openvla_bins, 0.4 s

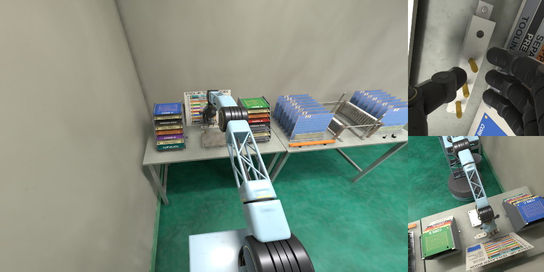R 43 -126 1297, -7 60 80, -36 -76 54, 22, tips 0 -24 176, 30 21 178, 0 22 178, -30 21 178. Base. Head -6 43. Camera 877, 0 -73 -68

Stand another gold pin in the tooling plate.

128 141 140 128 128 128 19 128 133 128 128 125 128 128 123 128 128 125 128 128 128 128 128 128
